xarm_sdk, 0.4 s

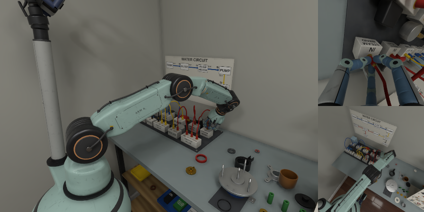R 666 -30 70, 11 51 -85, 16 84 52, 7, tips 0 -7 144, 10 8 146, -11 8 145. Base. Camera -153 -513 590, 61 70 -38, 74 -67 -5
arm.set_servo_cartesian([666.2, -29.7, 69.6, 148.5, 0.8, 169.0])
arm.set_gripper_position(41)
arm.move_thumb(0.0, -7.3, 143.6)
arm.move_index(10.3, 8.1, 145.6)
arm.move_middle(-11.1, 8.4, 145.2)
base.move(0.0, 0.0, 0.0)

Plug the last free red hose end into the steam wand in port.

arm.set_servo_cartesian([666.2, -28.7, 71.1, 148.8, 0.5, 169.0])
arm.set_gripper_position(42)
arm.move_thumb(0.0, -9.8, 143.3)
arm.move_index(11.8, 9.5, 145.8)
arm.move_middle(-12.4, 9.4, 145.3)
